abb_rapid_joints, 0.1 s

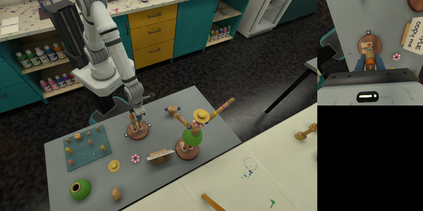R joints 15 24 124 -1 32 102, 472 -108 889, 0 -1 -100, 90 -43 1, 28. Torso joints 487. Base. Camera 843 -414 1662, -35 46 -82, 79 61 1
MoveAbsJ [14.6,24.1,124.1,-0.5,31.6,101.5], vmax, fine, tool0;
g_MoveTo 28.1;
Set_torso [486.7];
Set_base [0.0,0.0,0.0];

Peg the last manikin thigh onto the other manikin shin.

MoveAbsJ [14.9,24.3,124.0,0.4,31.6,100.5], vmax, fine, tool0;
g_MoveTo 62.1;
Set_base [-0.2,0.0,0.0];
